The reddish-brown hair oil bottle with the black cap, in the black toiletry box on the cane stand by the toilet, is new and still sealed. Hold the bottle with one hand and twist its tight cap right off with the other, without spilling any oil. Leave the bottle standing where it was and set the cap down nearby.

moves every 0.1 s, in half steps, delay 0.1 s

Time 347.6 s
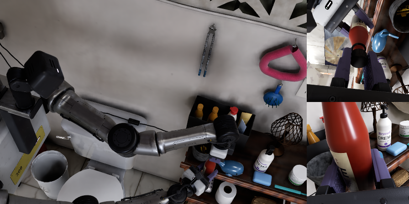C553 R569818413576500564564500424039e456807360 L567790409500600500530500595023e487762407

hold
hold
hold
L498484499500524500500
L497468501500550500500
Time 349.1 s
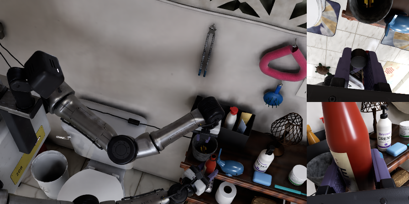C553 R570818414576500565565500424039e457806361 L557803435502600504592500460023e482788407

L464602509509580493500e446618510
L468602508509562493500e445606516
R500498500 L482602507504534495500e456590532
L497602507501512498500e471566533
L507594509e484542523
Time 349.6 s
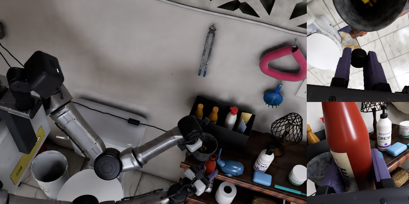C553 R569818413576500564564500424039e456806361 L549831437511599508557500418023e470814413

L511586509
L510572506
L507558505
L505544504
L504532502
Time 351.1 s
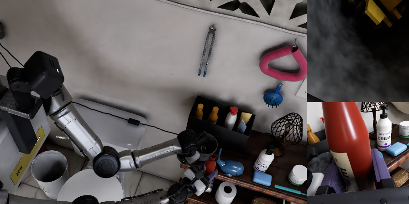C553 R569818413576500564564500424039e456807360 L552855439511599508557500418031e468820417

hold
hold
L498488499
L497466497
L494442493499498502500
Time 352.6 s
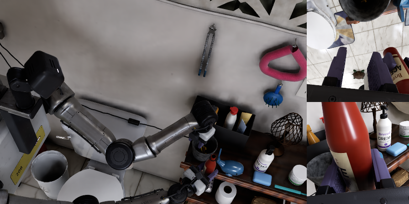C553 R569817414576500564564500424039e456807360 L556804435500600500574500433036e484789411

L535410458500482500500e523414503
L529434432500484500500
L519464408501488498500
L510498409501492498500
L507524427
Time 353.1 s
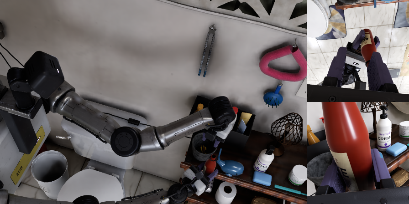C553 R570817413576500564564500424039e456807360 L564784418500600500584500445036e488767409

L503540456
L501544481
L502534496
L499518502
hold
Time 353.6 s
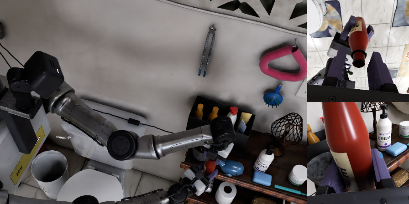C553 R569818413576500564564500424039e456807360 L565793410500600500584500446036e487770407

hold
L502498501
hold
hold
L500500500500500500464
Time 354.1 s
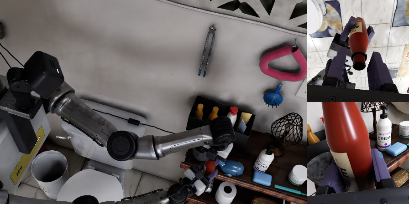C553 R569817413576500564564500424039e456807360 L565793410500600500584500446036e487770407

hold
hold
hold
hold
hold
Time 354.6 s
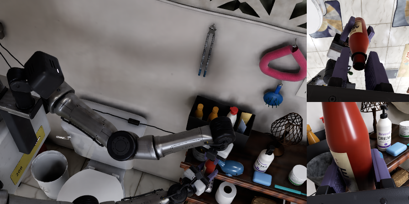C553 R569817414576500565565500424039e456807360 L565793410500600500584500446019e487770407

hold
hold
hold
hold
R501500498499500502527
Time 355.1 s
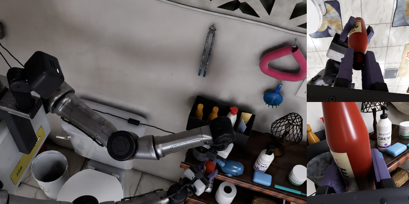C553 R569817414576500565565499424039e456807360 L565793410500600500584500446017e487770407

hold
hold
R502500501502500501500
hold
hold
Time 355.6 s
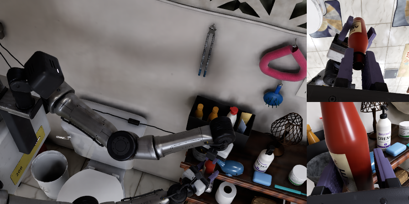C553 R569817413576500564564500424052e456807360 L565793410500600500584500446017e487770407

hold
hold
L506496507500490500500
L517490520500470500500
L526480537500450500500
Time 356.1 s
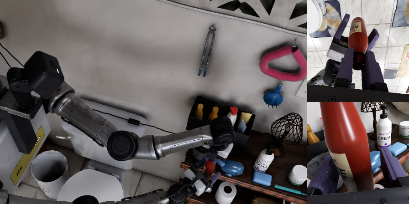C553 R569818413576500565565500424066e456807360 L566793411500600500587500451017e488769409

L531472550500434500500
L529468564500426500500
L521466578501422498500
L509466586501422498500
L496466587500422500500
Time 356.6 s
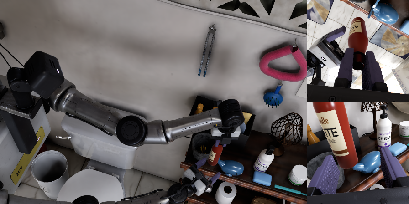C553 R569817413576500565565500424066e456807360 L572786425500600501600500507017e494762418

L485468587500422500500e507498518
L480470589501422498500e505492509
L478470588501422498500e499464502
L478470588500422500500e503446508
L486472590500430500500e508444523
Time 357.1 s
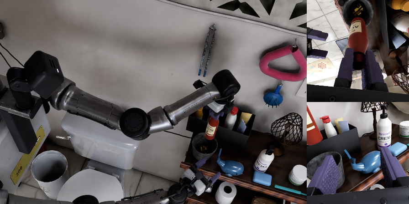C553 R569818413576500565565500424066e456807360 L568777452501600500563499577017e496755422

L496478592502444501500e513450540
L506482594502462501500e517460557
L518488592501482498500e524474573
L526498589
L528514583
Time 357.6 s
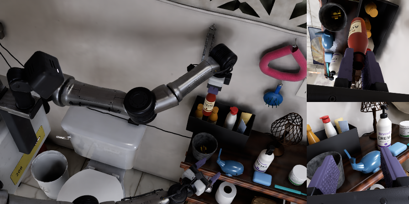C553 R569818413576500564564500424066e456807360 L569772474500600501530499595017e500746434

L524540567500502500500
L513570540
L506590518
L501598507
L500596506
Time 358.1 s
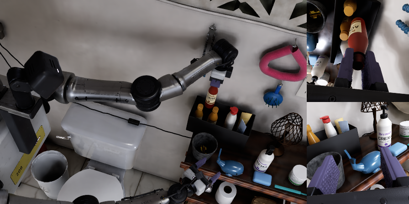C553 R569818413576500565565500424066e456807360 L574789489500600501531499595017e504755448

L500592506
L500584504
L500572504
L501556503
L501540503
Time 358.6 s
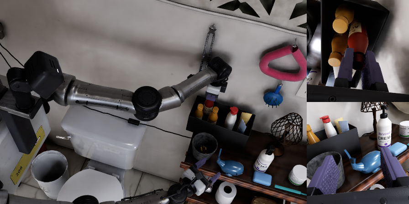C553 R569818413576500565565500424066e456807360 L574811491500600501531499595017e504767448

L501526503
hold
hold
hold
L500500500500500500523
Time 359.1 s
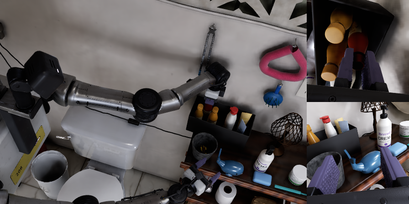C553 R569817413576500565565500424066e456807360 L574816491500600501531499595017e504769448

hold
hold
hold
hold
hold
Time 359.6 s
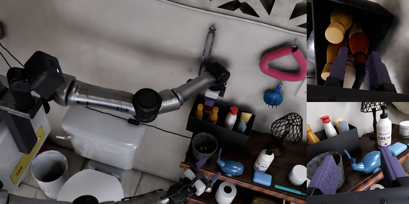C553 R569818413576500565565500424066e456807360 L574816491500600501531499595037e504769448

L500488500
L500468500
L497446492
L490434483
L482434464
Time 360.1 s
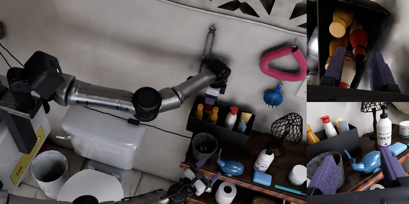C553 R569817414576500565565500424066e456807360 L574810491500600501531499595040e504765447

L470444446
L465458440
L467470445
L477480462
L492492484
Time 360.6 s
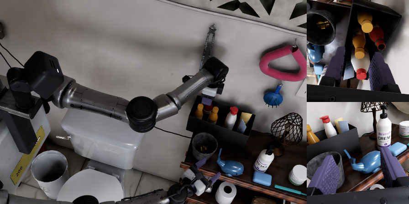C553 R569818413576500565565500424066e456807360 L566796478501600501531499595040e500759430

L499500497
hold
hold
hold
L500500500
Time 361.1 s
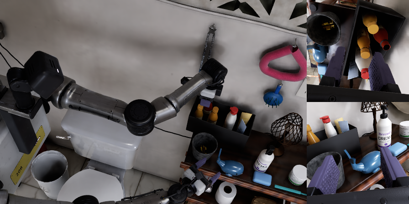C553 R569817413576500565565500424066e456807360 L565795476500600501531499595040e499759428

hold
hold
hold
hold
hold
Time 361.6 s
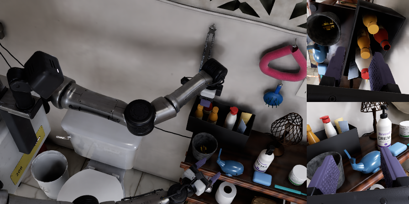C553 R569817413576500565565500424066e456807360 L565795476500600501531499595040e499759428

hold
hold
hold
hold
hold
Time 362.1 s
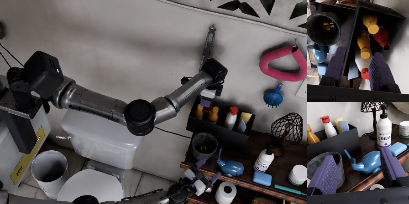C553 R569817413576500565565500424066e456807360 L565795476500600501531499595040e499759428

done
